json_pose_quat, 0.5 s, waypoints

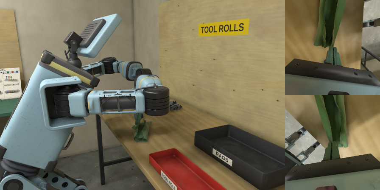R 412 -101 85, -12 7 -99, 88 -45 -14, 2. L 488 55 100, -12 6 -99, -87 47 14, 2. Base. Camera 11 -1136 501, 37 90 -24, 92 -39 -2
{"right": {"position": [0.412, -0.101, 0.085], "rotation": [0.064, -0.850, -0.521, 0.033], "gripper": 0.002}, "left": {"position": [0.488, 0.055, 0.100], "rotation": [0.037, 0.514, -0.855, -0.057], "gripper": 0.002}, "base": [0.000, 0.000, 0.000]}

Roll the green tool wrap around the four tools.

{"right": {"position": [0.438, -0.114, 0.080], "rotation": [0.109, -0.846, -0.519, 0.061], "gripper": 0.004}, "left": {"position": [0.520, 0.038, 0.092], "rotation": [0.058, 0.512, -0.851, -0.095], "gripper": 0.000}}
